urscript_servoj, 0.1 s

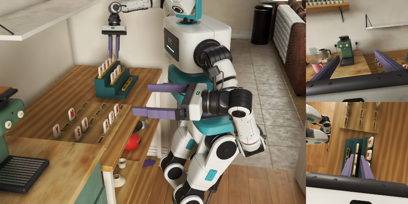R joints 37 111 -37 110 -57 76 -60, 339 -443 204, 14 29 -95, 90 -44 0, 24. L joints -12 40 73 116 -66 83 -31, 363 453 366, 85 -52 -7, -52 -85 5, 128. Torso joints 350. Base. Camera 529 1238 760, -21 -87 -45, -97 25 -3
servoj([0.6383, 1.9432, -0.6452, 1.9229, -0.9985, 1.3216, -1.0418]) # right
rq_move(208) # right
servoj([-0.2038, 0.6899, 1.2663, 2.0214, -1.1571, 1.4502, -0.5467]) # left
rq_move(0) # left
set_torso([0.350])
set_base([0.000, 0.000, 0.0000])

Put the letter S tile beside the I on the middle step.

servoj([0.5571, 1.8044, -0.4775, 1.9899, -1.1043, 1.3433, -0.8365]) # right
servoj([-0.2041, 0.6879, 1.2651, 2.0206, -1.1574, 1.4510, -0.5495]) # left
set_base([0.000, 0.000, 0.0001])
